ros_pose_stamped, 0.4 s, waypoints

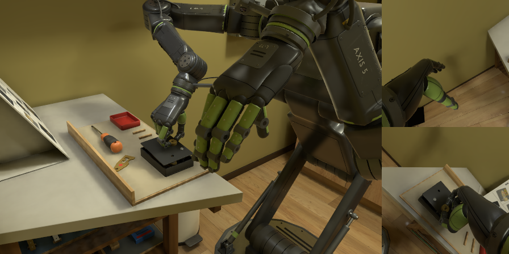R 420 -136 47, -1 -1 -100, 97 26 -1, 8, tips 18 31 107, 18 62 109, 7 45 63, -10 43 56, -22 42 51. L 558 225 265, 0 0 -100, -100 0 0, 96, tips 15 12 123, 21 -106 124, 4 -106 125, -13 -107 122, -28 -104 102. Base. Camera 833 482 470, -55 -71 -44, -80 60 2
right_pose: {position: {x: 0.4204, y: -0.1355, z: 0.0469}, orientation: {x: 0.609, y: 0.793, z: -0.006, w: 0.000}}
right_gripper: {position: 0.0078}
right_thumb: {thumb_x: 0.0176, thumb_y: 0.0310, thumb_z: 0.1066}
right_index: {index_x: 0.0176, index_y: 0.0623, index_z: 0.1087}
right_middle: {middle_x: 0.0066, middle_y: 0.0453, middle_z: 0.0628}
right_ring: {ring_x: -0.0101, ring_y: 0.0425, ring_z: 0.0556}
right_little: {little_x: -0.0220, little_y: 0.0416, little_z: 0.0507}
left_pose: {position: {x: 0.5582, y: 0.2250, z: 0.2650}, orientation: {x: 0.707, y: -0.707, z: -0.001, w: 0.001}}
left_gripper: {position: 0.0960}
left_thumb: {thumb_x: 0.0150, thumb_y: 0.0120, thumb_z: 0.1231}
left_index: {index_x: 0.0211, index_y: -0.1056, index_z: 0.1242}
left_middle: {middle_x: 0.0040, middle_y: -0.1062, middle_z: 0.1253}
left_ring: {ring_x: -0.0125, ring_y: -0.1069, ring_z: 0.1215}
left_little: {little_x: -0.0281, little_y: -0.1044, little_z: 0.1022}
base: {forward: 0.0000, left: 0.0000, turn_left: 0.000}

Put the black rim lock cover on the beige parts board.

right_pose: {position: {x: 0.4098, y: -0.2481, z: 0.0559}, orientation: {x: 0.595, y: 0.803, z: 0.018, w: 0.022}}
right_gripper: {position: 0.0000}
right_thumb: {thumb_x: 0.0201, thumb_y: 0.0509, thumb_z: 0.0953}
right_index: {index_x: 0.0227, index_y: 0.0412, index_z: 0.0946}
right_middle: {middle_x: 0.0066, middle_y: 0.0446, middle_z: 0.0624}
right_ring: {ring_x: -0.0106, ring_y: 0.0421, ring_z: 0.0562}
right_little: {little_x: -0.0215, little_y: 0.0416, little_z: 0.0506}
left_pose: {position: {x: 0.5578, y: 0.2243, z: 0.2653}, orientation: {x: 0.707, y: -0.707, z: -0.001, w: 0.000}}
base: {forward: 0.0000, left: 0.0002, turn_left: 0.000}
